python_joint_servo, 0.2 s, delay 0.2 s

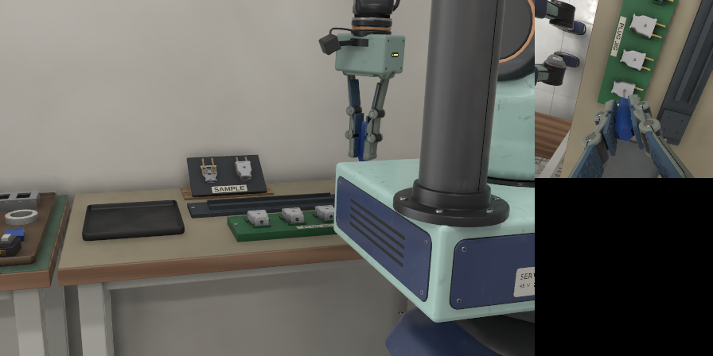R joints -27 19 -32 124 18 40 -139, 415 -7 987, 1 2 -100, 86 51 1, 16. Torso joints 408. Base. Camera -486 393 1179, 94 -24 -25, -25 -97 1
arm.servo_j([-0.465, 0.340, -0.562, 2.168, 0.310, 0.702, -2.420])
arm.gripper.move(0.016)
torso.move(0.408)
base.move(0.000, 0.000, 0.000)

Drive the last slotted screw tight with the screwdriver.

arm.servo_j([-0.494, 0.355, -0.592, 2.163, 0.326, 0.704, -2.345])
arm.gripper.move(0.000)
